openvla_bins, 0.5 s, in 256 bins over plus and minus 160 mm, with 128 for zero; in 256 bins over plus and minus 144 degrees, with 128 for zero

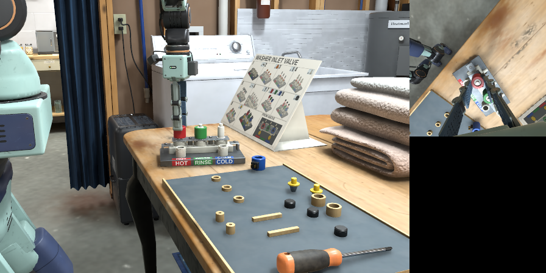R -69 -43 1135, 1 97 26, 23 -25 94, 34. Camera 1112, 0 -97 -25

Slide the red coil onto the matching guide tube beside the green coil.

129 130 129 128 128 128 55
